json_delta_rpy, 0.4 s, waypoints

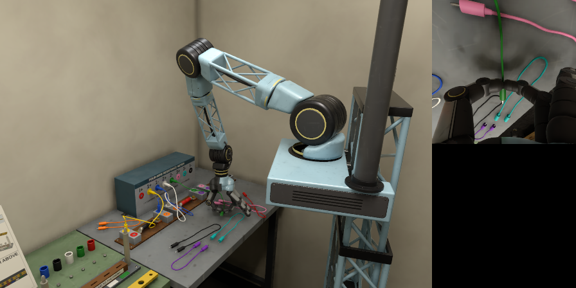R 430 -312 27, -9 13 -99, -99 -11 8, 0, tips 0 -14 158, 30 116 164, 0 8 160, -30 119 162. Base. Camera 78 1042 832, 26 -91 -32, -96 -28 1

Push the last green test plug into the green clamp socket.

{"arm": {"position": {"x": -0.5, "y": 0.2, "z": 10.1}, "rotation": {"roll": 0.0, "pitch": 0.1, "yaw": 0.0}, "thumb": {"thumb_x": 0.0, "thumb_y": 4.6, "thumb_z": -2.0}, "index": {"index_x": 0.0, "index_y": 4.1, "index_z": -3.3}, "middle": {"middle_x": 0.0, "middle_y": -7.0, "middle_z": -3.5}, "ring": {"ring_x": 0.0, "ring_y": -2.7, "ring_z": 1.7}}, "base": {"forward": 0.1, "left": 0.0, "turn_left": 0.0}}
